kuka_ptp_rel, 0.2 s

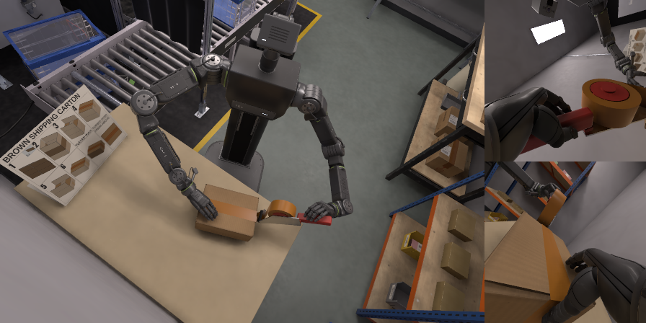R joints 86 42 -120 94 6 9 73, 541 -69 874, 17 35 -92, 39 83 39, 81, tips 13 -10 103, 18 90 104, 3 91 105, -11 90 103, -23 88 86. L joints 3 44 6 83 156 -69 -130, 502 327 997, 76 -63 -18, 20 48 -85, 16, tips 13 -21 104, 21 -50 105, 4 -50 105, -9 -49 101, -23 -49 91. Torso joints 726. Base. Camera 898 -32 1972, -50 4 -87, -23 96 18

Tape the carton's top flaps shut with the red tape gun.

R: GRIP(72.3)
R: SET_thumb({thumb_x -0.9, thumb_y -1.3, thumb_z -0.9})
R: SET_middle({middle_x 1.0, middle_y -0.8, middle_z 0.0})
L: GRIP(0.6)
